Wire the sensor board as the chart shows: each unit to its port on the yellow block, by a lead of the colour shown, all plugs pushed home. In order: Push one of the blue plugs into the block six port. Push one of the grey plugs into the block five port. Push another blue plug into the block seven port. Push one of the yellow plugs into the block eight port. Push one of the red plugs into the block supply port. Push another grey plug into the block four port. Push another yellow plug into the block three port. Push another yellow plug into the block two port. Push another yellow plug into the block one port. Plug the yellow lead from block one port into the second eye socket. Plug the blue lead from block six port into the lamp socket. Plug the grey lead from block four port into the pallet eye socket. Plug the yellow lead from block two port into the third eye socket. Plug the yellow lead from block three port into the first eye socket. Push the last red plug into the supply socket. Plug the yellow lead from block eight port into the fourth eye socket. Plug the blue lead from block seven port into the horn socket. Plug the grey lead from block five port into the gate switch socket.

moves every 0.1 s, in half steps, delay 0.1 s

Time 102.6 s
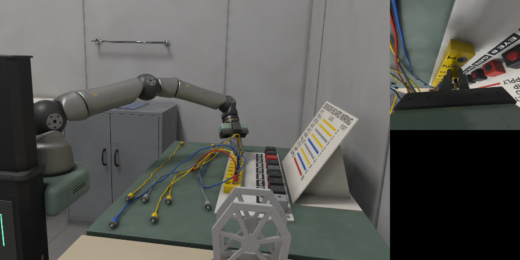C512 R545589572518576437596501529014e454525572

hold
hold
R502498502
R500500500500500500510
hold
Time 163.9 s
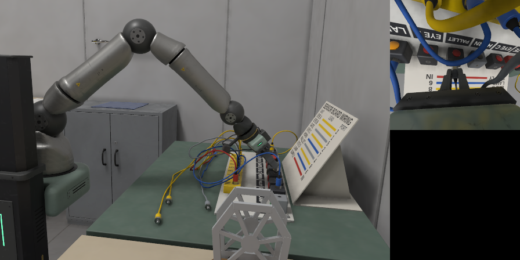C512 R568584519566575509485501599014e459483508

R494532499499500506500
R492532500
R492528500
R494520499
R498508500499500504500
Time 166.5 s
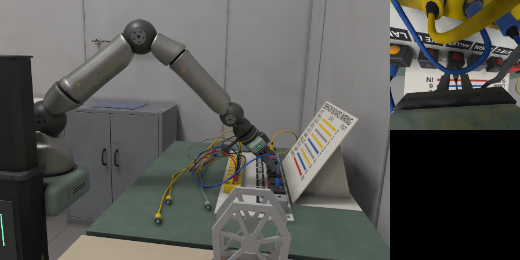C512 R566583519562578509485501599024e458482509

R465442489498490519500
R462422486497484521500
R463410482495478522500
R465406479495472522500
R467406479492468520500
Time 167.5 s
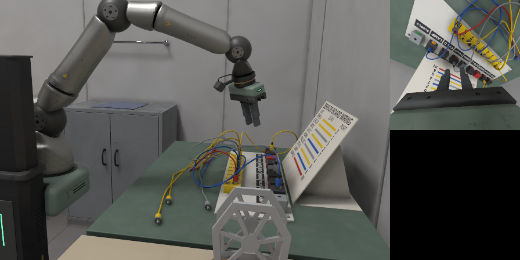C512 R540544504521596515439501579024e441467502

R425496449484470520500
R425506447484472520500
R425512449482472518500
R428524453481470516500
R431534458481470516500
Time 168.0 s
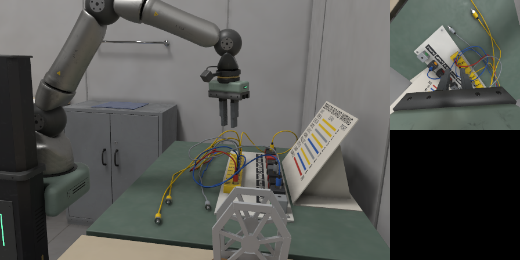C512 R520548490502600502419501559024e433463501

R436544459479472515500
R438552461478472513500
R438554462478472513500
R438554462478472511500
R438554462477470509500
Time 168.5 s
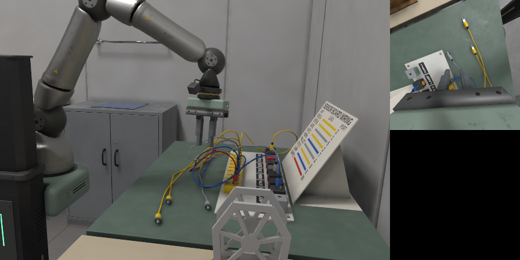C512 R504561480493598483407500537024e429461502

R438554462477470507500
R440556462477472507500
R440554462477472505500
R442554460474472504500
R445552457476472503500
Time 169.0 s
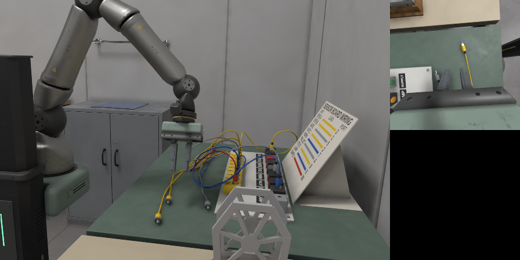C512 R487576469496591460401500510024e426459505

R452546459478476501500e505502505
R459538464482480500500
R472528474488484501500
R484518483492490500500
R492508492
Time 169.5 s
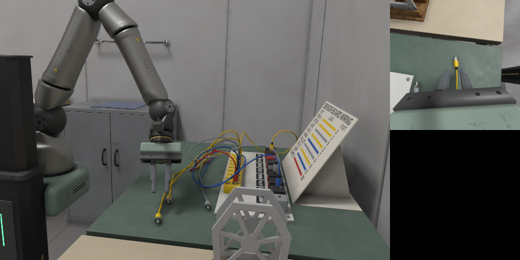C512 R478586461504585447400500492024e429460507

hold
hold
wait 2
R499506496494500499500
R500514490485500499500
R502520483477500499500
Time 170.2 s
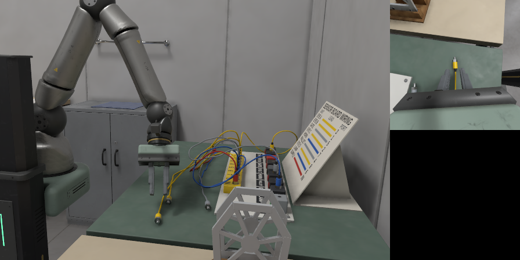C512 R477588459504581442400500492024e432462509

R502524479473502498500
R502526479473502498500
R502526479473500498500
R502526483481500498500
R501526487490500500500
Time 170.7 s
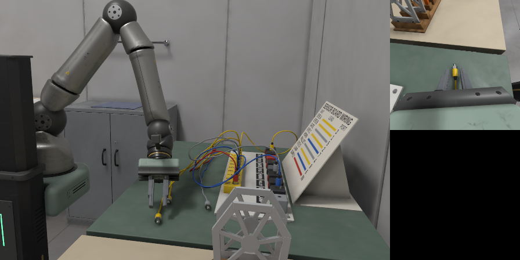C512 R478595454505566425400500493024e447472518

R500522492
R501516496
hold
hold
R500500502500500500476
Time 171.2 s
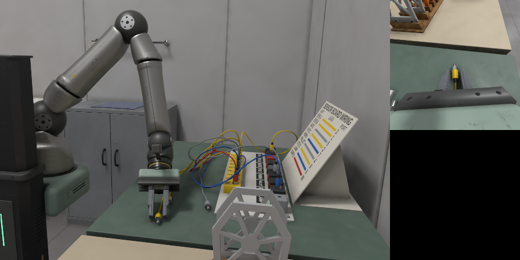C512 R478598452505564424400499493024e451476519

hold
R500500500
hold
hold
hold
R500488502502502500500
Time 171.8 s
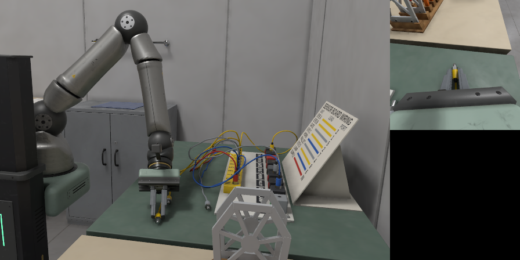C512 R478598453505564424400499493014e451476519

R501474504504504499500
R507458511508508500500
R513442520513512501500
R520428533518518500500
R526420545524524499500
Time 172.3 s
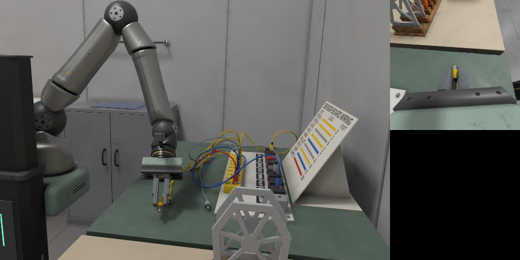C512 R481585457498572430400500503014e437465514

R530418553526526498500
R531420557528526496500
R533422558528528496500
R535424558527528494500
R539434563529528492500
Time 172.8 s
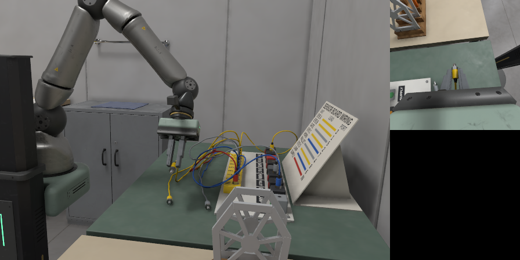C512 R490563473487587453404500528014e425458509

R540446569529528492500
R546464576526526490500
R550478585524526488500
R551486589524526487500
R553492591526528486500e518508500
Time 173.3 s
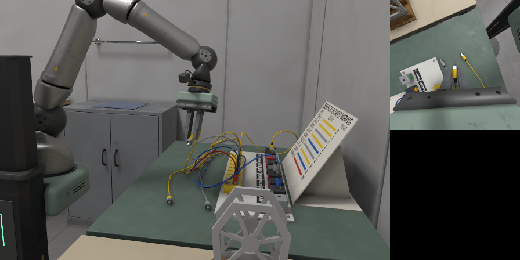C512 R501553493487597477413500549014e426459510

R553494591525528484500
R555494590523526483500
R553492593522526481500
R553492593522528479500
R553492591520528479500
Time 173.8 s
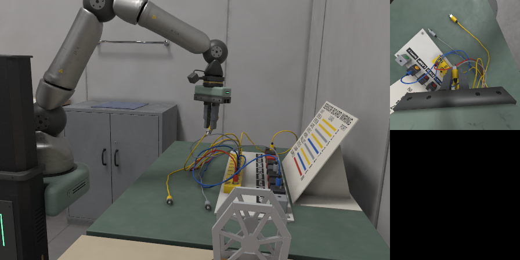C512 R516551518500600501428500570014e431461512

R553494591518526478500
R555494590518526478500
R555492590517526476500
R559498581515526474500
R566506567515526474500
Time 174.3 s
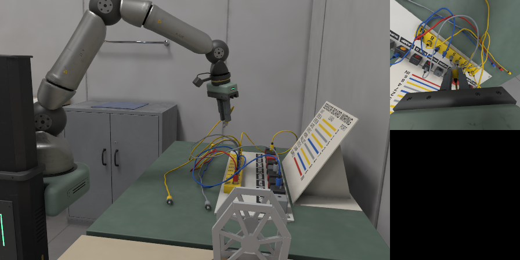C512 R531549543523596515448500585014e433463519

R576518547512528473500
R584528528510528473500
R591538513510526471500
R595546501508526472500
R591550496506524474500
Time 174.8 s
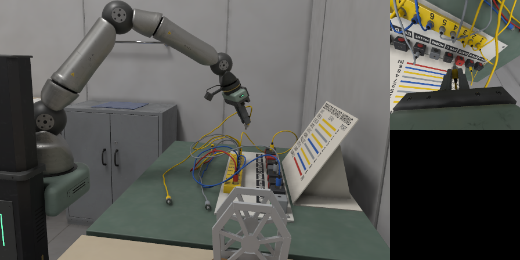C512 R553556553550585515472499596014e444472527

R581558496505520476500
R567566497502514483500
R552568497500510490500
R534562497
R520550496
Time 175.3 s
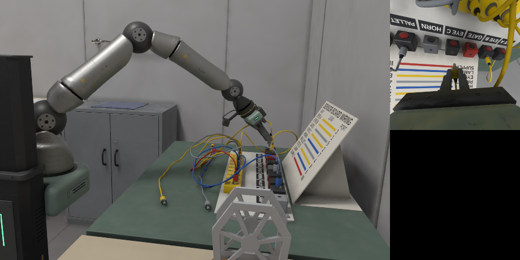C512 R572574553564576509486499599014e456486534

R509532496500500498500
R504518499
hold
hold
hold
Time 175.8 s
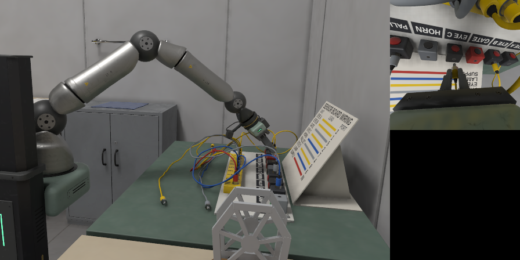C512 R574579553564576509486500599014e458489534

hold
hold
hold
hold
hold
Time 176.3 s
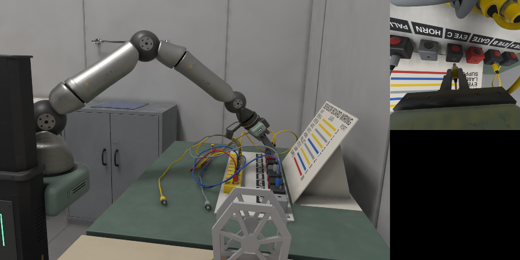C512 R574579553564576509486500599014e458489534

R500510500502500498500
R500518498
R500520498
R500518500
R498524500
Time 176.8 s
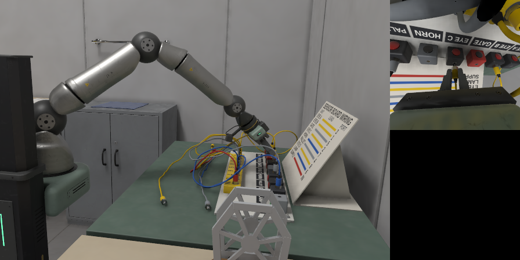C512 R574583553565575510486499599014e460491534

R498528498500500502500
R494534499499500506500
R491534498
R493532497
R496524499
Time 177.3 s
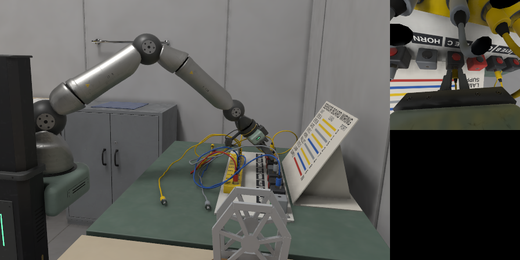C512 R573586552566575510486499599014e461492534

R500510500499500504500
R504498501500500502500
R504494501500500500500
hold
hold
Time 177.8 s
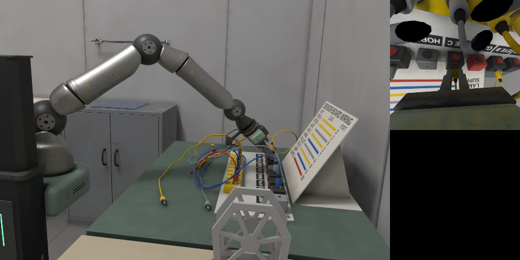C512 R573586552565576510486499599014e461492534

hold
hold
R502498500
R500502500500500500510
R498502500
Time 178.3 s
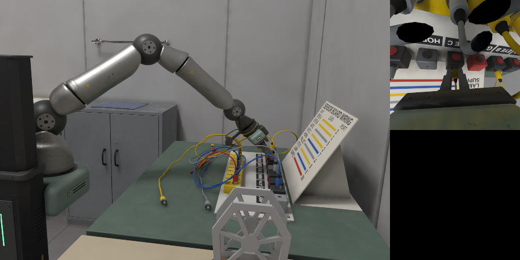C512 R573586552564576510486499599024e461492534

hold
hold
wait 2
R493490497499500504500
R483478496500498508500
R474458494499494513500
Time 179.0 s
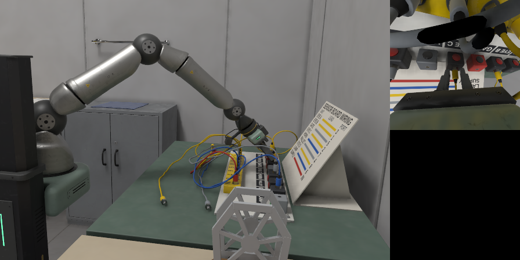C512 R571583552562578510486499599024e459490533

R467440489496490517500
R462420486496482519500
R464408484496476519500
R469400480494472520500
R469400480494468518500
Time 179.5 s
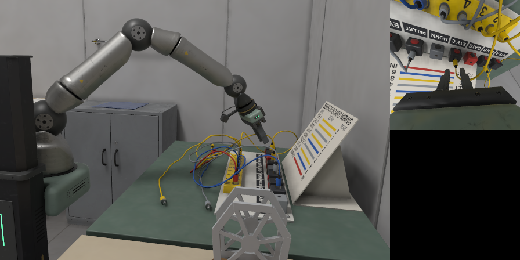C512 R562561548545588516468499595024e452478523

R468406476493466516500
R463416471493466516500
R451438466491468516500
R439458456489468517500
R429478450487468517500
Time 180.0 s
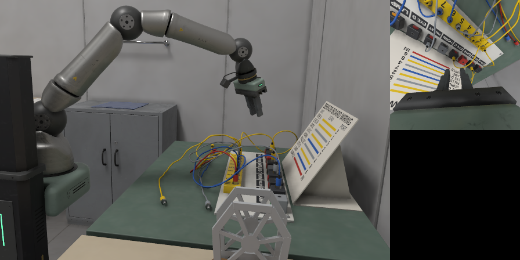C512 R551542541528594520443500582024e446471514

R422494444485468518500
R418500443485468518500
R418500443483470516500
R417502441483470514500
R417502441483468514500
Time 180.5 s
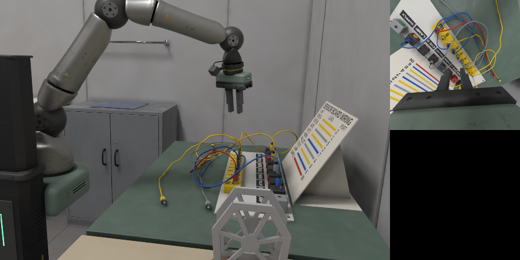C512 R530540525509599512422500562024e434463509

R419504442481468515500
R420508444478470513500
R422518446478470511500
R425528449479468509500
R431544456479468507500
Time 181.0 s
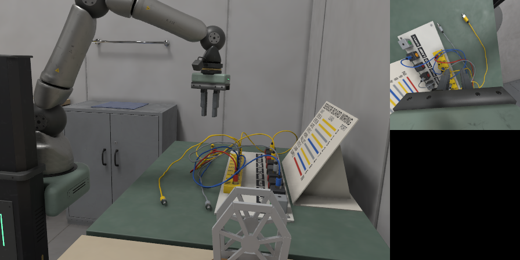C512 R508543510498600494407500536024e422457508

R432554460479470507500
R436560461479470505500
R438564462478470503500
R443568464476470503500
R451572466478470501500
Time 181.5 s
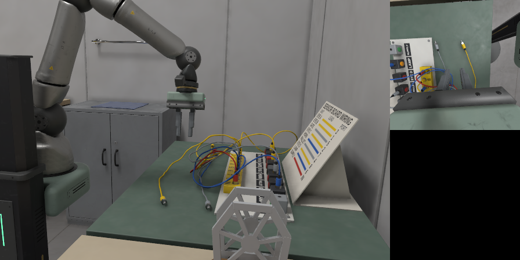C512 R488562498499596471400500504024e414455509

R460578466477470499500e510504498
R464580467479470498500
R471574470481472498500
R476562477483476498500
R482546484489484496500
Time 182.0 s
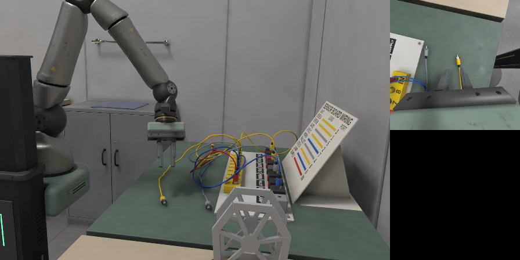C512 R479580490509589455402500480024e420457510

R490530490493490497500
hold
R500502500
hold
R500500500
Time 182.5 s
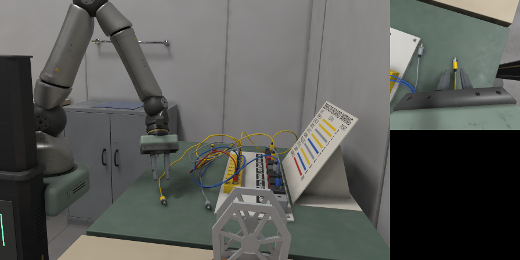C512 R477586488513587452404500473024e423458511

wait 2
R501506496494500499500
R502514489487500497500
R503522485478502495500
R504524483474504494500
R506526482474502492500
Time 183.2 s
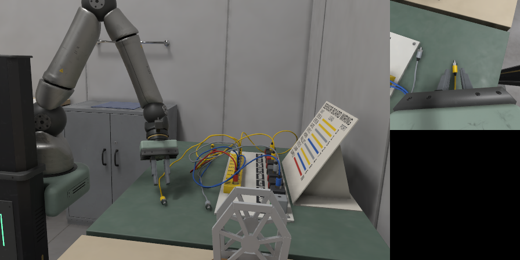C512 R478590485515578440403499475024e431462516

R506528482474502492500
R503528487481502496500
R504526491489500498500
R502520491
R501514496
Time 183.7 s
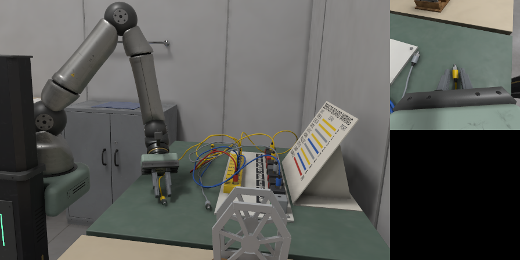C512 R479598481518568429403500476024e443471523

R500508498
hold
hold
R500500500500500500476
hold
hold
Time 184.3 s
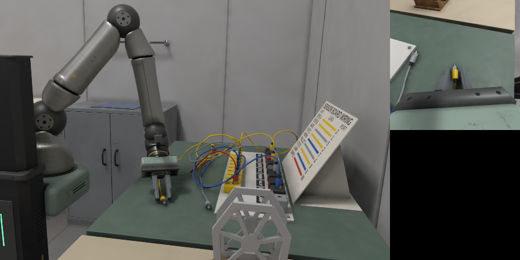C512 R479598481518568429403500476015e444471523

hold
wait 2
R500488502502502500500
R501474504504504501500
R507456511507508503500
R513442520511512502500
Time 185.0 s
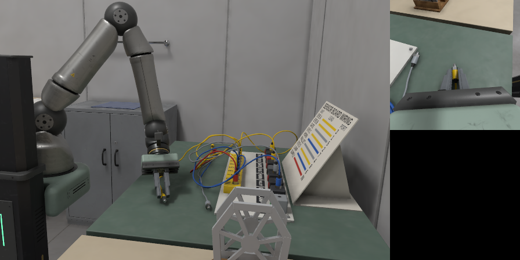C512 R479594481516570430402500478014e438467521

R518428533517518502500
R524418544521522503500
R528416551523524503500
R529416555523526501500
R531418557525526501500
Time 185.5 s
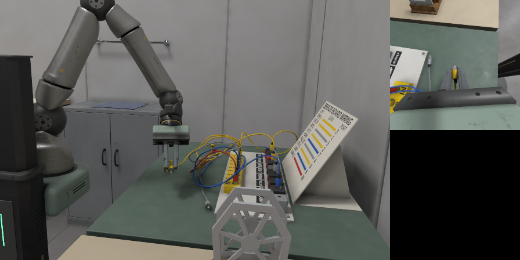C512 R486571494501583444400500499014e423458515

R531420559527526500500
R535428564526526498500
R538442569524526497500
R544460576524526497500
R547476584525526494500e533514501
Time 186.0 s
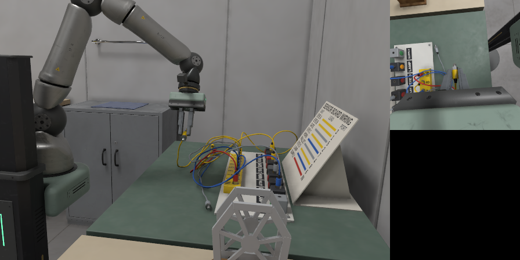C512 R496553513491594467403500524014e422458514

R549486592525526492500
R549492593523526491500
R552496595522526489500
R552496595524526488500
R552494595524526487500
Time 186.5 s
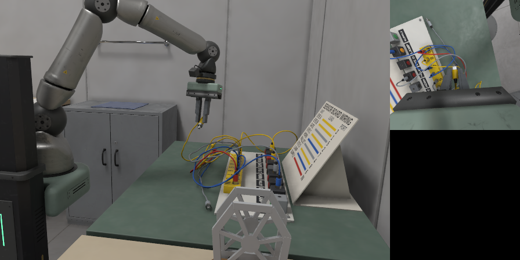C512 R509550536493599488411500545014e432463518

R554494595521526485500
R554496595521526485500
R554496595521526485500
R552496595521526483500
R552496595518526482500
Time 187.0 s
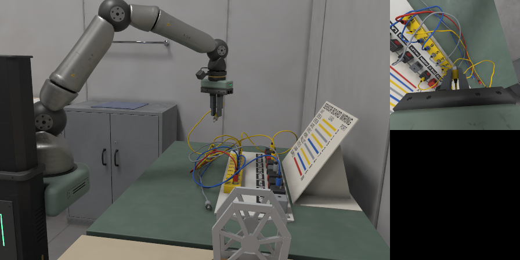C512 R525548566508599510426499567014e439468525

R554494597518526480500
R556494596518526478500
R556494594516528478500
R557498590516528478500
R563506578513526477500
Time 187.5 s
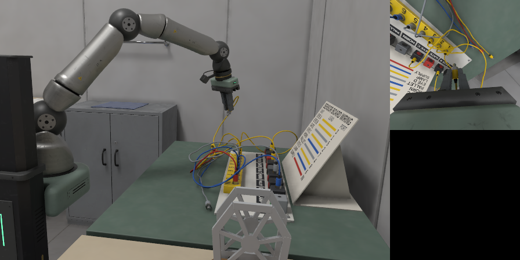C512 R539547592530593521445499584014e444476537

R571512562513526475500
R581524543511526475500
R591534523511526475500
R596542509509526475500
R597546501507524476500
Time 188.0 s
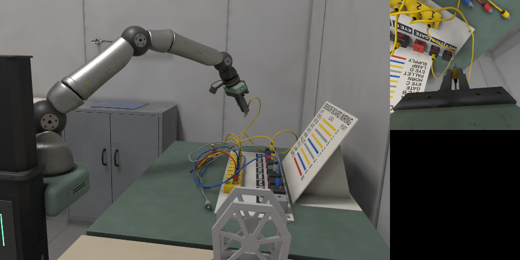C512 R562554603553582519468499595014e452490549

R588556501505520476500
R576564500504518481500
R557570498501512487500
R543572499500506492500
R528562496
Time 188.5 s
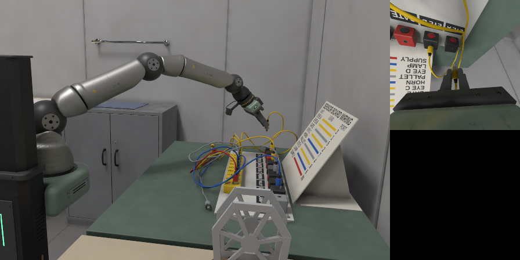C512 R579569603566574514480499598014e461512556

R516550498
R508530498
R504516499
hold
R500502498
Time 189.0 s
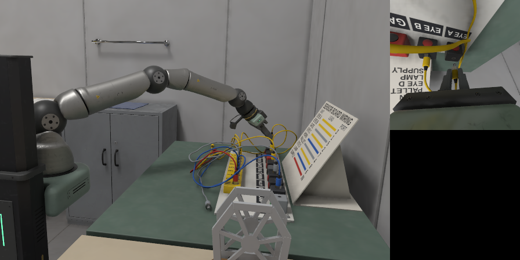C512 R583579603567573514481499598014e463517557

hold
R500500500
hold
hold
R500510500
R500518500
